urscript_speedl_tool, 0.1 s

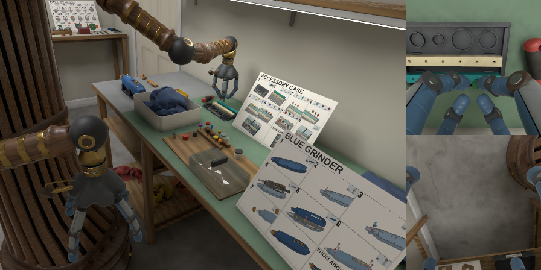R -231 606 542, 0 100 0, 34 0 94, 195, tips 0 -110 179, 109 0 179, 0 109 179, -109 0 179. L 163 586 1489, 1 100 -2, -98 1 19, 24, tips 0 22 178, 21 0 179, 0 -22 178, -21 0 179. Base. Camera 663, 4 50 87, 100 -7 0

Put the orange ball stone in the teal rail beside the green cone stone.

speedl(in_tool([0.000, 0.000, 0.000, 0.00, 0.00, 0.00]), a=5) # right
rq_move(0) # right
set_thumb([0.000, 0.000, 0.000]) # right
set_index([0.000, 0.000, 0.000]) # right
set_middle([0.000, 0.000, 0.000]) # right
set_ring([0.000, 0.000, 0.000]) # right
speedl(in_tool([0.173, -0.010, -0.103, 0.00, 0.00, 0.00]), a=5) # left
rq_move(231) # left
set_thumb([0.000, 0.037, 0.020]) # left
set_index([0.047, 0.000, 0.029]) # left
set_middle([0.000, -0.058, 0.029]) # left
set_ring([-0.054, 0.000, 0.029]) # left
set_base([0.000, 0.000, 0.00])
